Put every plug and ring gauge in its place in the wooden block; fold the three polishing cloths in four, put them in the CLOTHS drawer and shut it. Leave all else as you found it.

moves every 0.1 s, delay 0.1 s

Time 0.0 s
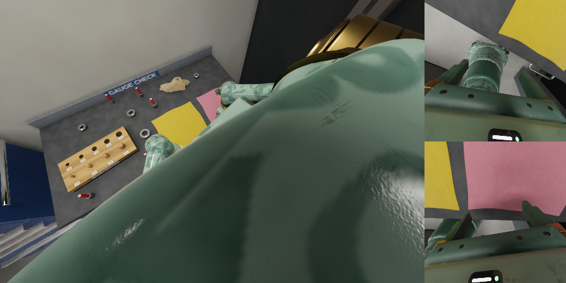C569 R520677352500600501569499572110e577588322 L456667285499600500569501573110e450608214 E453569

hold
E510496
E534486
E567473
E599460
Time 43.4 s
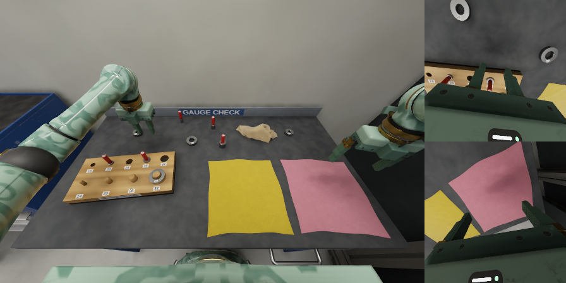C550 R609596305501600500596499474110e637550239 L433606349500600500600500499040e400570288 E500550

hold
hold
hold
L513500504500501500503
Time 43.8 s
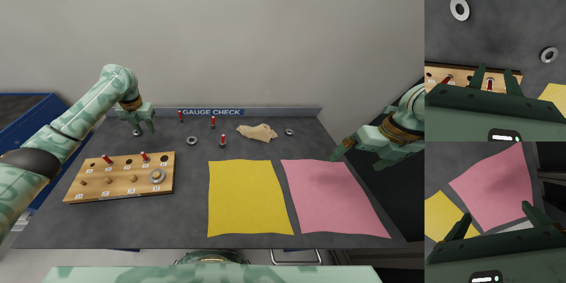C550 R609596305501600500596499474110e638550239 L433606349500600500600500499040e400571288 E500550

L528500508500503500509
L539501511500505500500
L544503513500505500506
L544505512500505500500e539504514
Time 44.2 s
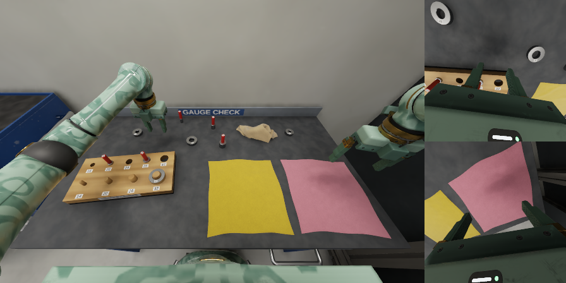C550 R609596305501600500596499474110e637550239 L449607353500600499600500493055e412570294 E500550

L541507510501506500506
L537509509501506500500
L534512508501505500507
L531522506501505499500
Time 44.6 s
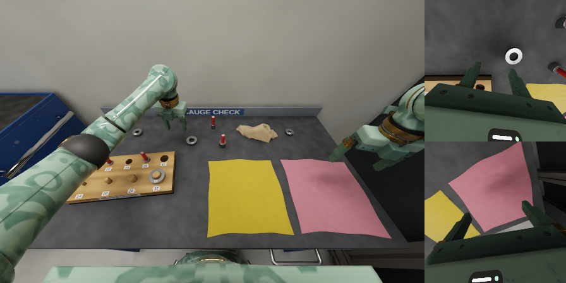C550 R609596305501600500596499474110e637550239 L465611358499600499599500485068e428572298 E500550

L528530503501505499504
L520529501501504500500
L513523500501503500500
L506512500
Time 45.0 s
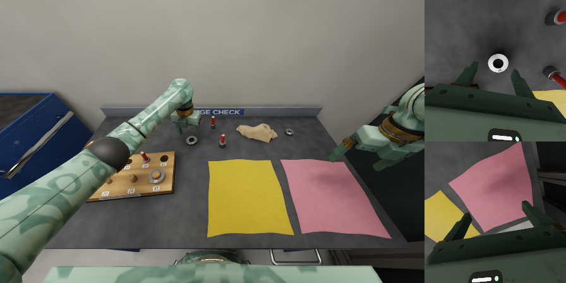C550 R609596305501600500596499474110e637550239 L475623359500600499598500479072e437575298 E500550

hold
hold
hold
hold
L500505500
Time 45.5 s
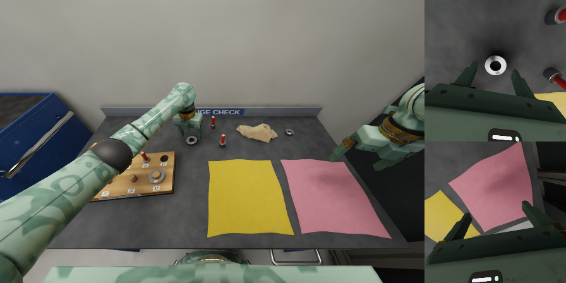C550 R609596305501600500596499474110e637550239 L475624359500600500598500478072e437576297 E500550

L500510500500500500496
L500513499
L501514499
L501513499
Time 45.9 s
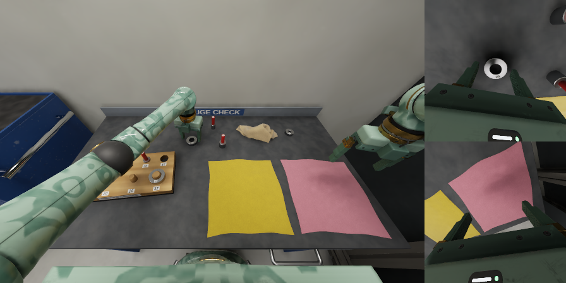C550 R609596305501600500596499474110e637550239 L475630359500600500598500478068e439577297 E500550

L500508500
L500504500
hold
hold
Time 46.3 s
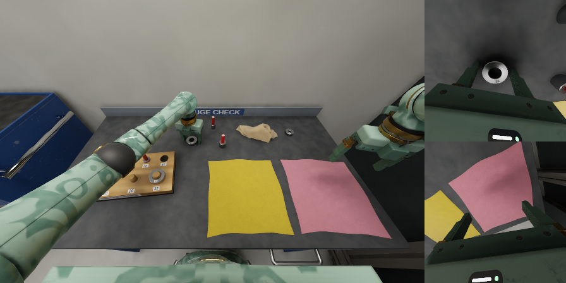C550 R609596305501600500596499474110e637550239 L476632359500600500598500478068e439578296 E500550

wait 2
L499499500500500500460
L499499500500500500460
L499499500500500500460
L500499499500500500490
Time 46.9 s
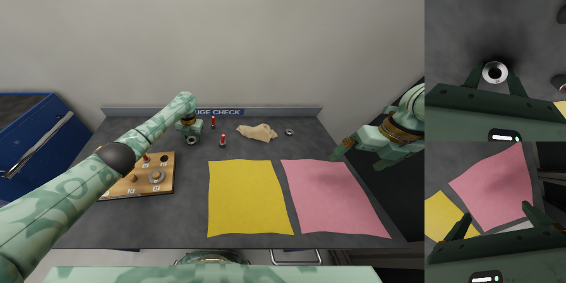C550 R609596305501600500596499474110e637550239 L475632359500600500598500478052e439578296 E500550

L500499499500500500490
L500499500500500500490
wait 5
L500499499
hold
hold
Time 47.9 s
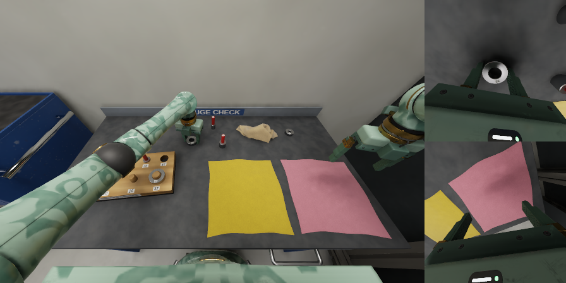C550 R609596305501600500596499474110e637550239 L476632359500600500598500478052e439578296 E500550

L500486499
L499474498
L498466497
L497463495
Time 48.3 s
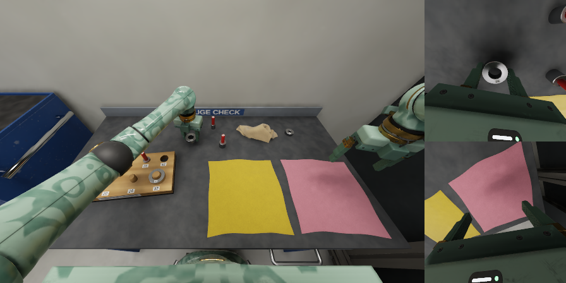C550 R609596305501600500596499474110e637550239 L475625358500600500598500478052e438577297 E500550

L492465487500499500500
L488468478499497500500
L482472470499497500500
L477475465499497500500
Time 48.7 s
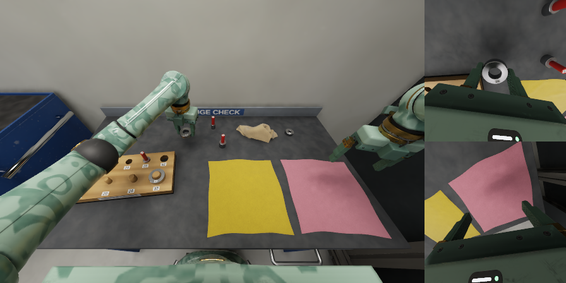C550 R609596305501600500596499474110e637550239 L470609349500600501598500482052e424574296 E500550

L475483462498497500500e450484491
L474489463498497500500e453484488
L472494465498496500500
L471498466499495500500
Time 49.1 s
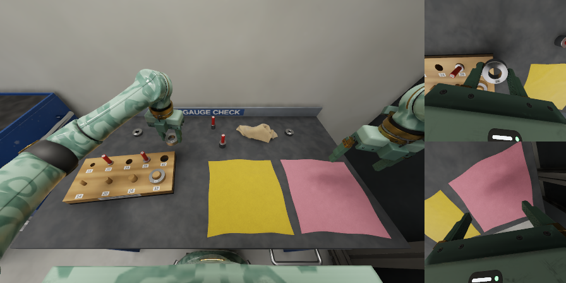C550 R609596305501600500596499474110e638550239 L460604336500600501599500486052e408570293 E500550

L470499466499495500500
L468499467498495500500
L466499470499494500500e466496472
L465500474499494500500e468497469
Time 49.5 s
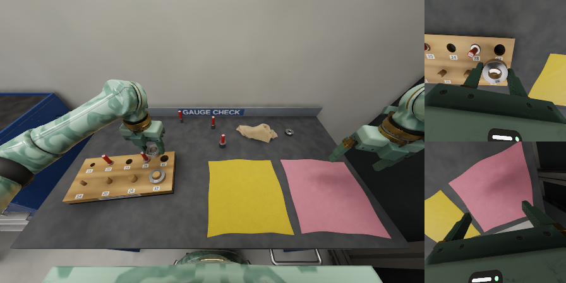C550 R609596305501600500596499474110e638550239 L447604322500600501600500494052e392568283 E500550

L464504480499493500500e472497469
L466508485499492500500
L472511489499493500500
L481510493500495501500
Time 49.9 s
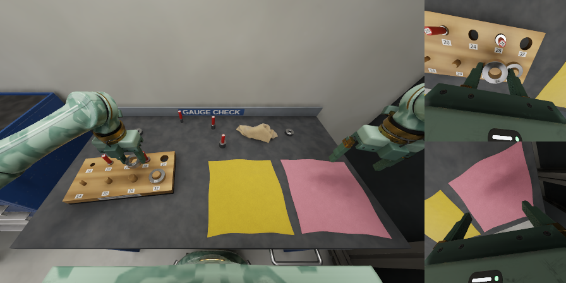C550 R609595305501600500596499474110e638550239 L431607313501600500600499505052e377567267 E500550

L490505496
hold
L500499500
hold
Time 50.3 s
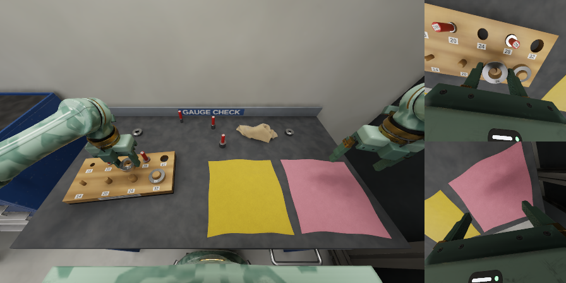C550 R609595305501600500596499474110e638550239 L428609312500600500600500507052e376567264 E500550

hold
hold
L500502494
L500505488
L500509486
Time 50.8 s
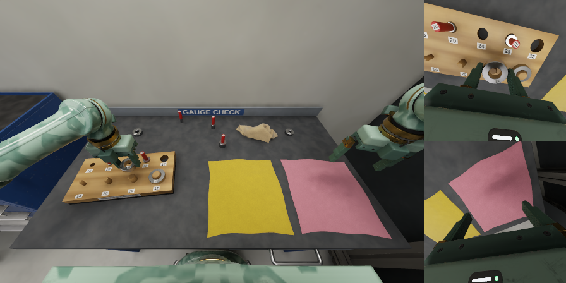C550 R609596305501600500596499474110e638550239 L428610311499600500600501507052e375567262 E500550

L501512487
L500511491
L500508495
L500505498
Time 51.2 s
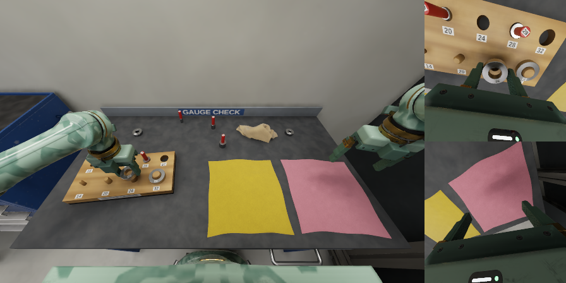C550 R609596305501600500596499474110e638550239 L428615306499600500600501507052e374568259 E500550

hold
hold
hold
L500500500
L500502500
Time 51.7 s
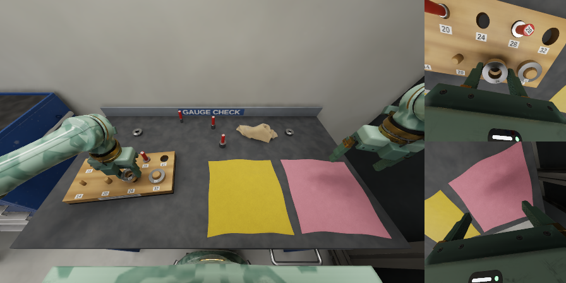C550 R609596305501600500596499474110e638550239 L428616306500600500600500507052e374569259 E500550

L500505499
L500506499
L500506500
L500507500e502507497
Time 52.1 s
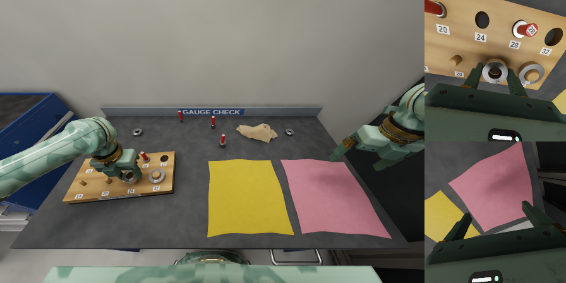C550 R609595305501600500596499474110e638550239 L428619306500600500600500507052e375570258 E500550

L500507499
L500507499
L500506500
L500505499
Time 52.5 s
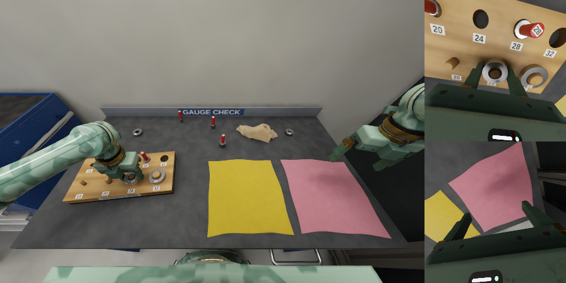C550 R609596305501600500596499474110e638550239 L428623306499600500600501507052e376573258 E500550

hold
hold
L500500500500500499512
hold
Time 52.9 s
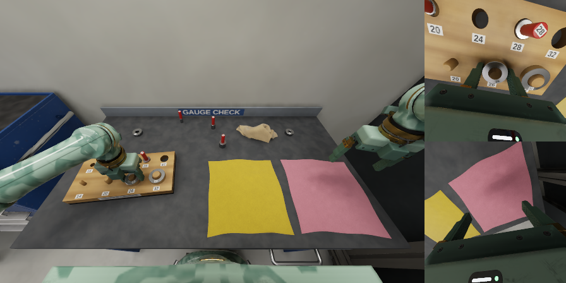C550 R609596305501600500596499474110e638550239 L428623306500600500600500507063e375573257 E500550

hold
hold
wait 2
L500490499
L500480499
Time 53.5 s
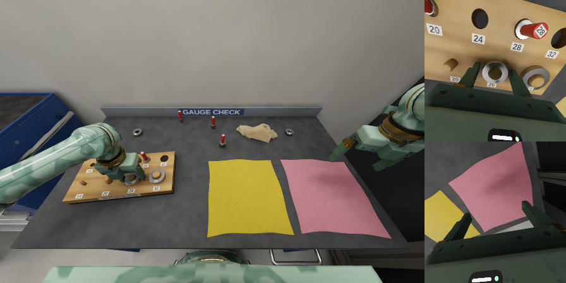C550 R609596305501600500596499474110e638550239 L428622306500600500600500507064e375572257 E500550

L500477500
L500479500
L500487500
hold
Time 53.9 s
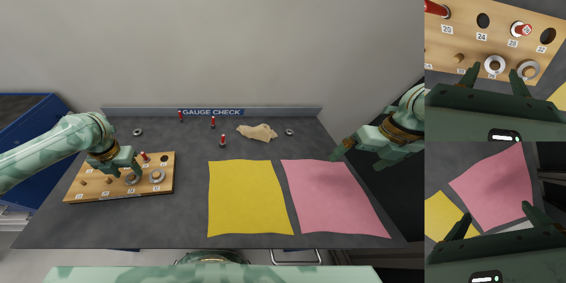C550 R609596305501600500596499474110e637550240 L428613306500600500600500507064e374568259 E500550

hold
hold
hold
L508491504501503500497
L517483509502506500494
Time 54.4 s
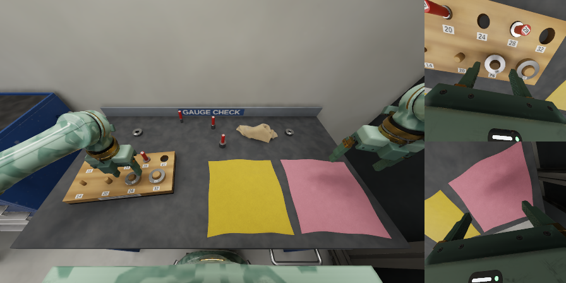C550 R609596305501600500596499474110e638550240 L430612307501600501600499506061e375568261 E500550

L526480513503509501500
L531482515504510501500
L535489517504509500500e525507530
L536496518503507499500e529511528
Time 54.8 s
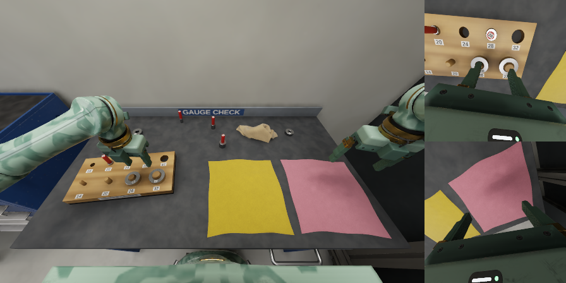C550 R609596305501600500596499474110e637550239 L440605313500600505600501493058e380567270 E500550

L537499519503506499500e531510527
L539500519503506499497e532508526
L540500519503506499500e534507524
L540499520503506499500e536507522
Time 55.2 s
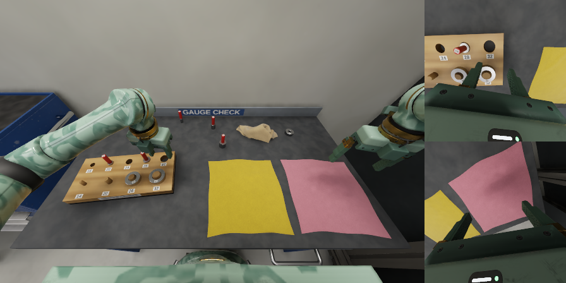C550 R609596305501600500596499474110e637550239 L460605322502600509598500482055e398572285 E500550

L540499521503506499500e538507520
L540500521503506499500e538507517
L540500521503506499500e540506515
L540499521503506499500e541506512
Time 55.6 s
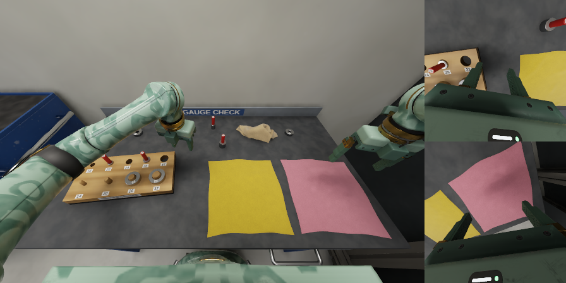C550 R609596305501600500596499474110e637550239 L478605332503599512596500473055e415574294 E500550

L539499521504506499500
L538501521504506499497
L538503522503505499500
L537504522503505498500
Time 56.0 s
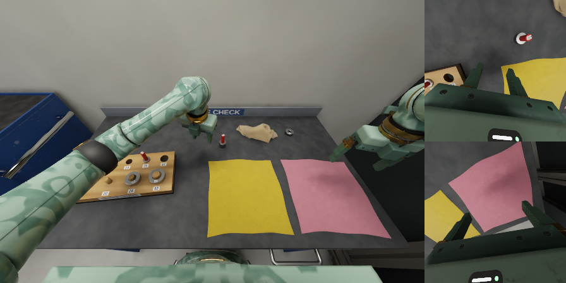C550 R609596305501600500596498474110e637550239 L495606341505599515594500465052e434575298 E500550

L537506522503506498500
L535508521503505498500
L528507517503504499500
L519505512503503499500
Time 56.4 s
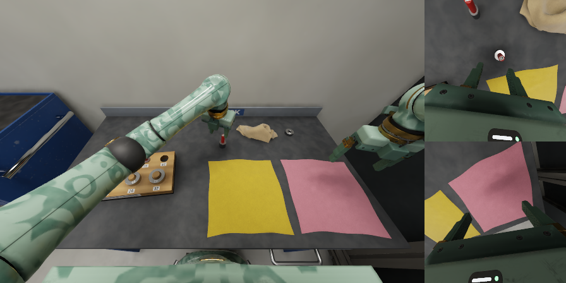C550 R609596305501600500596499474110e637550239 L510609350508598517591500458052e450573298 E500550

L509502507
hold
hold
hold
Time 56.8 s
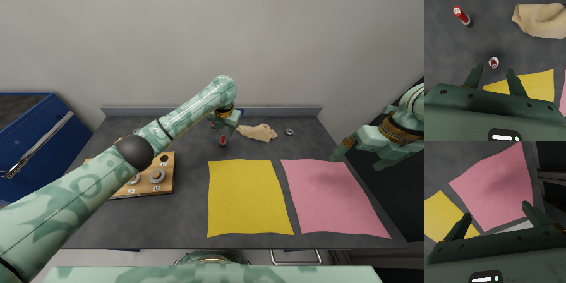C550 R609596305501600500596499474110e638550239 L512609352509598518590500457052e453573298 E500550

hold
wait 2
L499501500
hold
hold
